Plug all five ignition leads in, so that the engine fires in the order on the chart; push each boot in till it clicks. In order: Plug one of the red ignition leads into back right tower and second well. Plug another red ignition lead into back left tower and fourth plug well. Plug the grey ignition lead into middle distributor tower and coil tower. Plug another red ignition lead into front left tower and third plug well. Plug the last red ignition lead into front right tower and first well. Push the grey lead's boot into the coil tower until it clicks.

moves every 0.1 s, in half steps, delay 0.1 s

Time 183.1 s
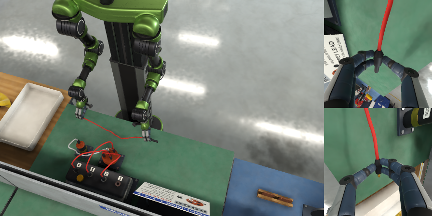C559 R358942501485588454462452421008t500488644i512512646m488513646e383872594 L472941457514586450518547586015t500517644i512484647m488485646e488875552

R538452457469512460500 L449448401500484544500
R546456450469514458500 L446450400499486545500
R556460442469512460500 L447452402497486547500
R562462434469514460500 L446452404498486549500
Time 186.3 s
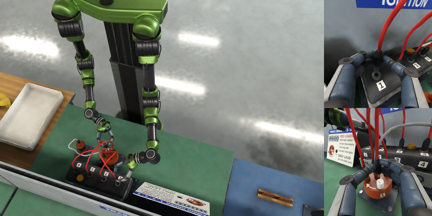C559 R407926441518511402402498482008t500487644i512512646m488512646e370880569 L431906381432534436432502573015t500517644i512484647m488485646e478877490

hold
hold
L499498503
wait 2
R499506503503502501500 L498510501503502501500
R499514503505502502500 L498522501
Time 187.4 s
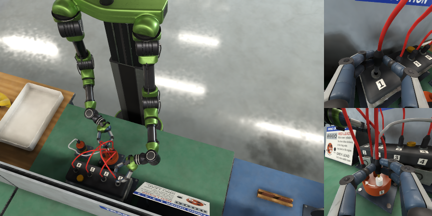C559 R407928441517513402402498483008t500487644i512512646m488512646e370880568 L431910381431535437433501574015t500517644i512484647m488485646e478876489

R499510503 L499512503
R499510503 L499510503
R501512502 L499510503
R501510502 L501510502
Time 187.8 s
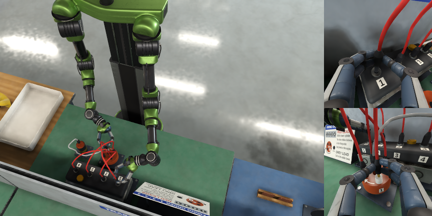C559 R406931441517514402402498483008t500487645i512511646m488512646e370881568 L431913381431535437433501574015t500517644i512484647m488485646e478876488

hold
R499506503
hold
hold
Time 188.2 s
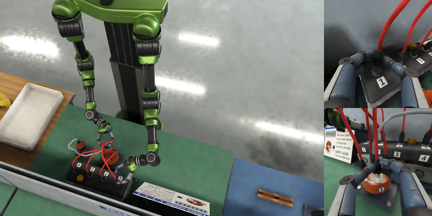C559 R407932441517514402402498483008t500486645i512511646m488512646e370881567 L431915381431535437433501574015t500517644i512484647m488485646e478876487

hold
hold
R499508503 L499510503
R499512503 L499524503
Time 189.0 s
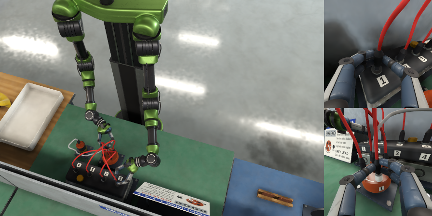C559 R407933441517513402402498483008t500486645i512511646m488512646e371881565 L431919381431534436433501574015t500517644i512484647m488485646e478875486

R499526503 L499540503t500477489i500522490m500519492
R499528503 L499546503t500475488i500524489m500520491
R498526501 L500542500
R499526503t500527485i500478490m500480491 L498540501504500499500
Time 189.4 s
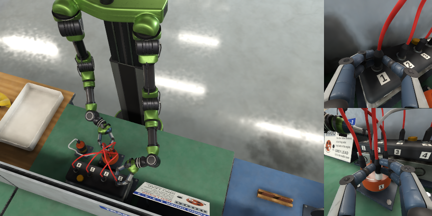C559 R407935441517512402402497483008t500486645i512511646m488512646e371881564 L431922381431533436433501574014t500516644i512484647m488485646e478875484

hold
Lt500474486i500523489
L498524501
hold
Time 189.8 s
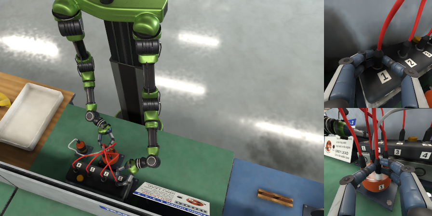C559 R407935441517511402402497483008t500487644i512512646m488512646e371881563 L431924381431533436433501574014t500516644i512484647m488485646e478874482

hold
R499514503 L498512501
R499502503 L499502503
R499498503 L498496501
R499494503 L498494501
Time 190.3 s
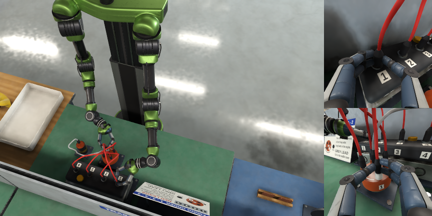C559 R407935441517512402402498483008t500487644i512512646m488512646e371881564 L431924381431534436433501574014t500516644i512484647m488485646e478874483

R499494503
L499494503
hold
hold
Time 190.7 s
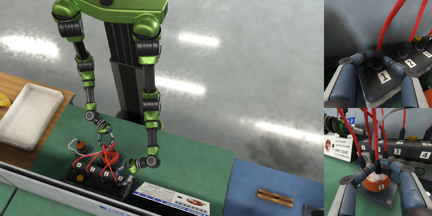C559 R407935441517514402402498483008t500487644i512512646m488512646e371881566 L431924381431535437433500574014t500516644i512484647m488485646e478875484

hold
Rt500514494i500488496m500489496 Lt500487494i500512495m500511496
Rt500499500i500499500m500499500 Lt500499500i500501500m500501500
Rt500499500i500501500m500501500 Lt500501500i500499500m500499500
Rt500498500i500502500m500502500 Lt500502500i500498500m500498500
Rt500497499i500503499m500504499 Lt500503500i500497500m500497500
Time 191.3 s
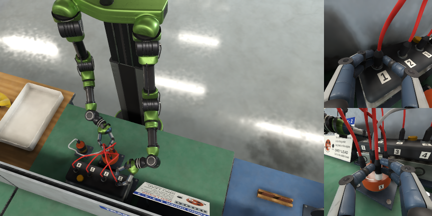C559 R406934441517514402402498483012t500485645i512513647m488514647e371881566 L431924381431535437433500574017t500518644i512483647m488484646e478875485

Rt500493500i500508500m500507500 Lt500506500i500493499m500494500
Rt500493501m500507500 Lt500507501m500493500
Rt500496501 Lt500504501i500496500m500495500
L501500502
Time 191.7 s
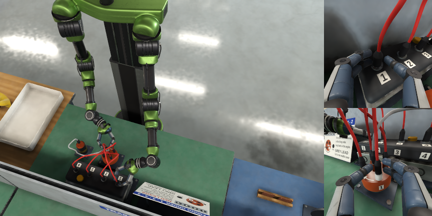C559 R407934441517514402402498483024t500479645i512519647m488520646e371881566 L431923381431535437433500574028t500523644i512477646m488478646e478875485

hold
R498498518501500502500t500499500 L511494513
R492494545501500504500 L529484530499500496500
R487488568506498511500 L548478553498502488500t500501500
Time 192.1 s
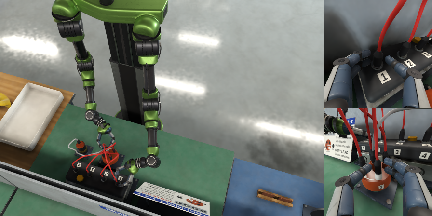C559 R406934442517514402402497483028t500477645i512522647m488522646e371881566 L431923381431535437433500574032t500525645i512475647m488476646e478875485

R484484582514494521500 L557476573496506476500
R481480579521492531500 L557480584496510465500
R478480571526492538500 L550488589495512460500
R475480562529492541500 L544498591496512457500
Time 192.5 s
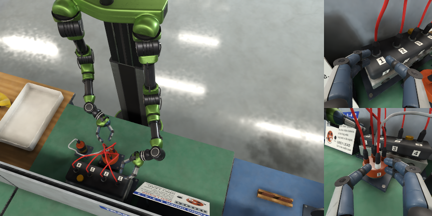C559 R404932454518524405403487479028t500477645i512522647m488522646e370878579 L440920392434543438436510576033t500526645i512475647m488476646e479879496

R472480554529494541500 L540504592495514455500
R471480552529494541500 L538508597495514455500
R472480554527492541500 L539508601495514455500
R472480554527492541500 L537508601493512456500
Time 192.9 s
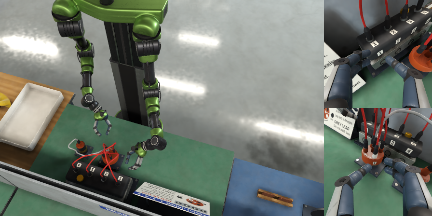C559 R400929463515542410409470471028t500477645i512522647m488522646e369875589 L447921407442556441446527580033t500526645i512475647m488476646e478881509

R473480552527492541500 L536508598493512456500
R474480547529492541500 L533508595493512456500
R477482544529494541500 L531508589496512457500
R478484539526494538500 L527508579497512461500
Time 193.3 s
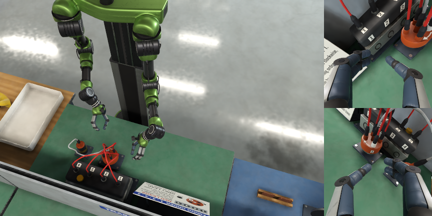C559 R395926472507559420421454460028t500477645i512522647m488522646e367873594 L453923424454568443462543582033t500526645i512475647m488476646e476881527

R480486534522496533500 L525508567497510467500
R485488524516496522500 L520506550498508475500
R493492515509498514500 L513502531
L505500515
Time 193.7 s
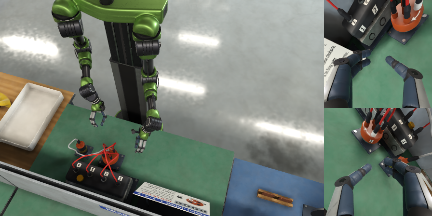C559 R392924477499567426429448453028t500477645i512522647m488522646e365872594 L457924433463574444473549583033t500526645i512475647m488476646e475880536

hold
R500500500
hold
hold
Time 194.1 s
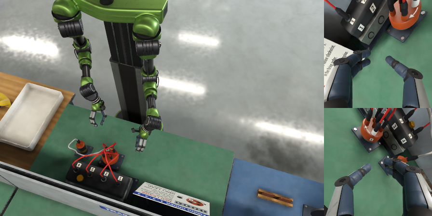C559 R392924477498568426430447453028t500477645i512522647m488522646e364872594 L457924434463574444474549583033t500526645i512475647m488476646e475880536

hold
L500500500
R502500499 L502502499
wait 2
R501500502
hold
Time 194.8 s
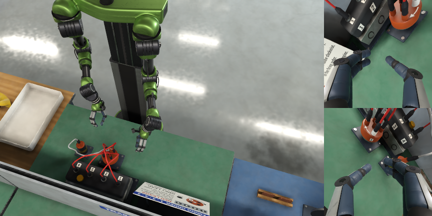C559 R392924477498568426430447453028t500477645i512522647m488522646e364873594 L457925434463574444474549583033t500526645i512475647m488476646e475880536

hold
R489500498494504494500
R478500491487510486500
R468502486480516477500
R462502481474520473500
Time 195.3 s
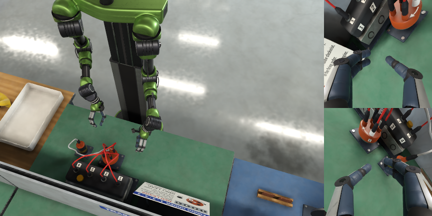C559 R390924476499565424426448457028t500477645i512522647m488522646e366872595 L457925434463574444474549583033t500526645i512475647m488476646e475880536

R457502481471522470500
R455500480468522469500
R452500478468524469500
R450500477468524469500
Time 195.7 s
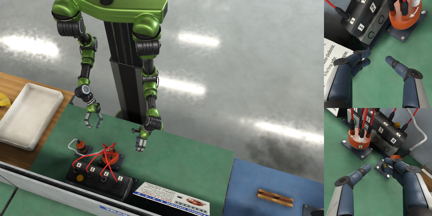C559 R384924472500553415414456473028t500477645i512522647m488522646e374870599 L457925434463574444474549583033t500526645i512475647m488476646e475880536

R447500476468524469500
R447502474468524469500
R450502471468524469500
R452502470468524469500
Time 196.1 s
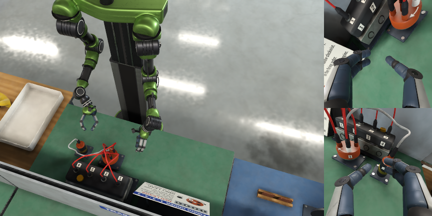C559 R376924468496538407405470492028t500477645i512522647m488522646e384871597 L457925434463574444474549583033t500526645i512475647m488476646e475880536

R455502469468524469500
R459504466467524467500
R462506450470524468500
R465508436471522470500
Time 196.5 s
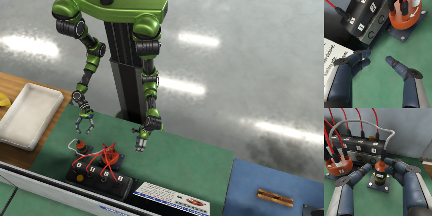C559 R369925462489522403401487508028t500477645i512522647m488522646e386873591 L457925434463574444474549583033t500526645i512475647m488476646e475880536

R473508427480516479500
R480508429
R487506450
R495502472
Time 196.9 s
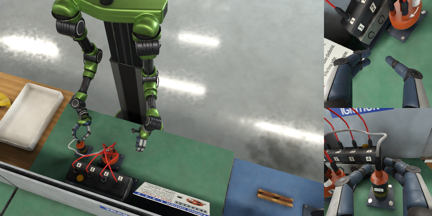C559 R364926451483513402402500517028t500477645i512522647m488522646e381877582 L457925434463574444474549583033t500526645i512475647m488476646e475880536

hold
hold
hold
hold
